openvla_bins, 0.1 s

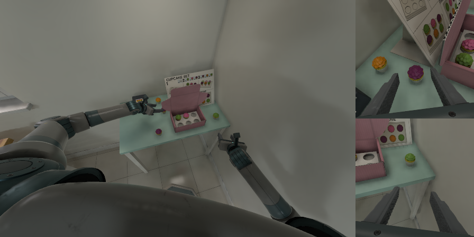R 308 113 766, 14 -24 96, 98 15 -10, 69. L -153 -84 943, 47 -8 88, 78 51 -37, 70. Base. Head 11 54. Camera 826, 0 -58 -82

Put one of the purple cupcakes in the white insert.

128 128 128 128 128 128 137 133 129 140 128 128 128 140 128 128 128 128 128
